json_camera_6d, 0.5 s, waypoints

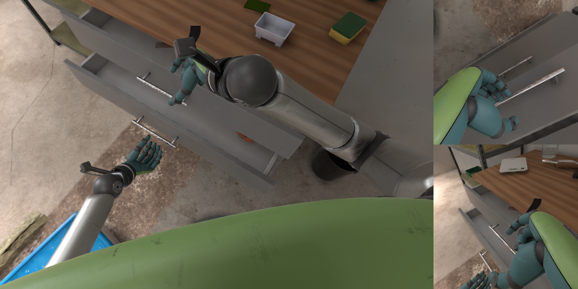R -93 -130 511, -67 32 68, -3 -92 40, 47, tips 15 4 124, 15 89 124, 6 44 74, -10 41 66, -22 39 59. L -230 -8 808, 39 -83 40, 2 -43 -90, 34, tips 15 -22 124, 21 -71 126, 4 -71 125, -13 -72 121, -28 -74 109. Camera 1427, 0 -40 -92
{"right": {"position": [-0.093, -0.130, 0.511], "rotation": [-0.745, -0.246, -0.620, -0.030, -0.916, 0.400], "gripper": 0.047, "thumb": [0.015, 0.004, 0.124], "index": [0.015, 0.089, 0.124], "middle": [0.006, 0.044, 0.074], "ring": [-0.010, 0.041, 0.066], "little": [-0.022, 0.039, 0.059]}, "left": {"position": [-0.230, -0.008, 0.808], "rotation": [-0.920, -0.360, 0.153, 0.016, -0.426, -0.905], "gripper": 0.034, "thumb": [0.015, -0.022, 0.124], "index": [0.021, -0.071, 0.126], "middle": [0.004, -0.071, 0.125], "ring": [-0.013, -0.072, 0.121], "little": [-0.028, -0.074, 0.109]}}

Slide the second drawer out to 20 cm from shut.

{"right": {"position": [-0.093, -0.130, 0.511], "rotation": [-0.745, -0.246, -0.620, -0.029, -0.916, 0.399], "gripper": 0.048, "thumb": [0.016, 0.004, 0.124], "index": [0.016, 0.089, 0.124], "middle": [0.006, 0.044, 0.074], "ring": [-0.010, 0.041, 0.065], "little": [-0.021, 0.039, 0.059]}, "left": {"position": [-0.242, -0.023, 0.729], "rotation": [-0.920, -0.360, 0.153, 0.015, -0.422, -0.907], "gripper": 0.034, "thumb": [0.015, -0.022, 0.125], "index": [0.021, -0.071, 0.126], "middle": [0.004, -0.071, 0.125], "ring": [-0.013, -0.072, 0.122], "little": [-0.028, -0.074, 0.109]}}
